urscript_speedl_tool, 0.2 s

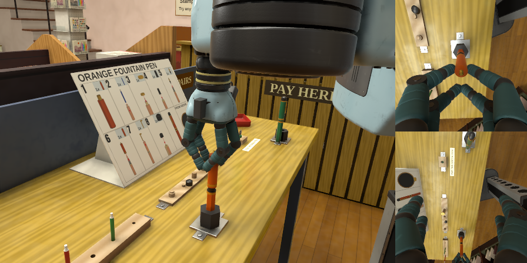R 213 67 902, 0 100 0, 91 0 -42, 112, tips 19 -66 131, 19 66 131, -19 66 131, -19 -66 131. L 31 241 517, 1 100 0, 85 -1 -52, 14, tips 19 15 131, 19 -15 130, -19 -6 131, -19 6 130. Base. Camera 397, 1 34 94, 100 -4 0

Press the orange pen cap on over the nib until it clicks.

speedl(in_tool([0.000, 0.000, 0.000, 0.00, 0.00, 0.00]), a=5) # right
rq_move(0) # right
set_thumb([0.000, 0.000, 0.000]) # right
set_index([0.000, 0.000, 0.000]) # right
set_middle([0.000, 0.000, 0.000]) # right
set_ring([0.000, 0.000, 0.000]) # right
speedl(in_tool([-0.004, 0.001, 0.011, 0.00, 0.00, 0.00]), a=5) # left
rq_move(255) # left
set_thumb([0.000, 0.000, 0.000]) # left
set_index([0.000, 0.000, 0.000]) # left
set_middle([0.000, 0.000, 0.000]) # left
set_ring([0.000, 0.000, 0.000]) # left
set_base([0.000, 0.000, 0.00])
